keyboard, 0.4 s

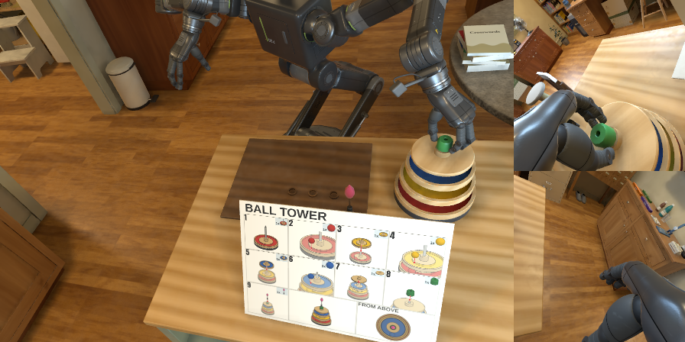R -326 623 1021, 0 100 0, -75 0 -66, 96, tips 15 -12 123, 21 106 124, 4 106 125, -13 107 122, -28 104 102. L 327 680 646, 0 100 1, -63 0 78, 35, tips 15 -21 125, 24 -72 125, 6 -71 125, -10 -41 63, -21 -39 57. Base. Camera 885, -14 73 67, 98 19 0

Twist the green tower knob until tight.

R> s1 L> d1 s1 q46 l1 x1 ring 0 1 1 little 0 1 1
